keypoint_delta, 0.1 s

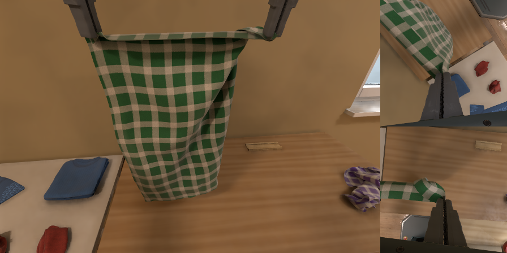R 146 4 353, -4 97 26, 100 3 5, 3. L -158 3 318, -2 97 25, -37 23 -90, 2. Base. Head -6 30. Camera 1402, 0 50 87, 100 0 0

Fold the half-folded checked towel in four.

R502499501507499503497500494 L498499500498498503495501495 B500500500
